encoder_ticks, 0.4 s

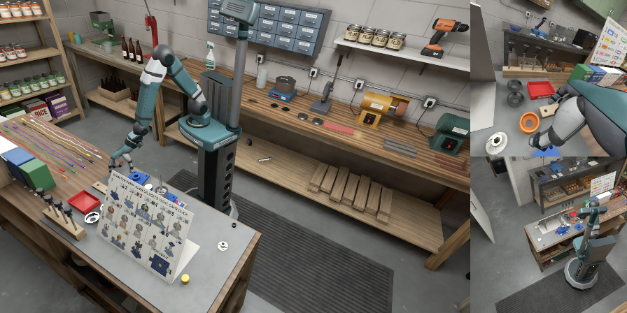R joints 3 26 135 -23 33, 539 4 140, 19 32 -93, 88 -48 1, 48, tips 15 3 124, 16 90 126, 6 43 74. Torso joints 675. Base. Camera 857 1003 1008, -60 -52 -61, -70 70 9
2085,2345,3581,1782,2422,48,15,3,124,16,90,126,6,43,74,675,0,0,2048

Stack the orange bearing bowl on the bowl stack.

2086,2533,3508,1635,2513,48,15,3,124,16,90,125,6,43,74,675,0,0,2048
